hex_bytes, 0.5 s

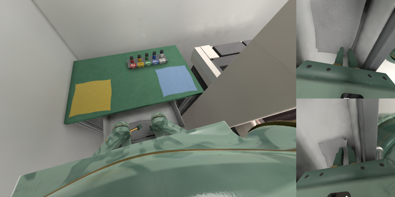R 55 673 126, 1 100 1, 24 1 -97, 14. L -124 675 81, -1 100 0, 24 0 -97, 14. Base. Camera 1352, 0 88 48, 100 0 0

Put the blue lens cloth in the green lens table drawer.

8067CC57E7E37F081BDEF7FD7C7575800800800DF2800800800
